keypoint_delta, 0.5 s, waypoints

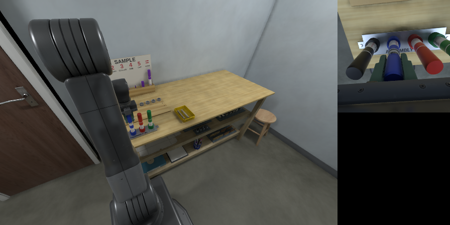R -236 517 532, 0 100 0, 90 0 44, 26. Base. Camera 1471, 0 65 76, 100 0 0

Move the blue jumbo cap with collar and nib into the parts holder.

R490497520523500512477500490 B500500500
